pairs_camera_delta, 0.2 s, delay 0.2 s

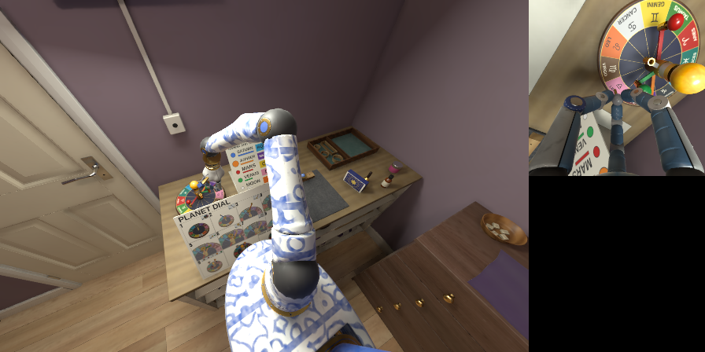R -235 53 846, -14 64 75, -59 -66 46, 13, tips 0 -14 147, 13 8 147, -12 7 146. Base. Camera 808, 0 -65 -76

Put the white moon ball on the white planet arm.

position x=-66 y=+9 z=-20 rotation rx=-0.1 ry=-4.5 rz=-4.2 grip=-13 thumb thumb_x=+0 thumb_y=+9 thumb_z=-4 index index_x=-11 index_y=-8 index_z=-6 middle middle_x=+10 middle_y=-6 middle_z=-5
